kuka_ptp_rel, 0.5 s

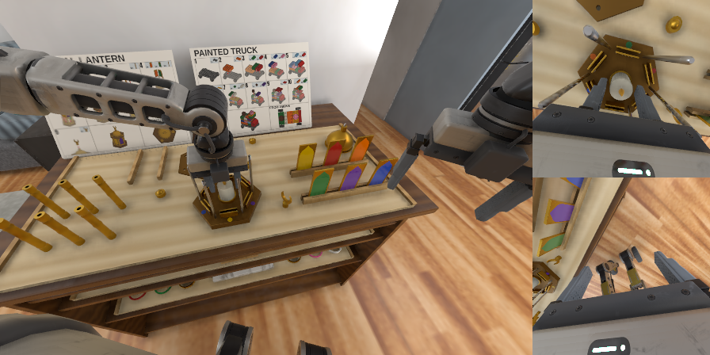R joints 113 55 -96 121 -73 94 -97, 359 -203 194, 0 0 -100, -31 -95 0, 110. L joints 104 46 -111 119 -96 77 -82, 405 180 79, 15 8 -99, 42 -91 -1, 50. Torso joints 354. Base. Head 12 46. Camera 119 17 428, 68 14 -72, 21 -98 0

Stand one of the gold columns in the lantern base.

R: PTP_REL {A1 0.02, A2 -0.10, A3 0.01, A4 -0.05, A5 0.03, A6 0.03, A7 0.05}
L: PTP_REL {A1 10.29, A2 3.20, A3 7.52, A4 -1.09, A5 13.33, A6 10.49, A7 -6.14}
